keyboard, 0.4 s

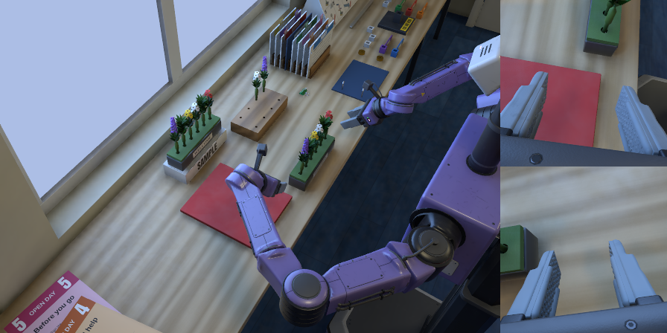R 341 1145 1196, -61 71 35, 50 0 86, 50. L 65 1078 869, 36 72 60, 86 0 -51, 68. Base. Camera 1225, 0 76 65, 100 -1 0

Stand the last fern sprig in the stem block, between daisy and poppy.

R> d4 w7
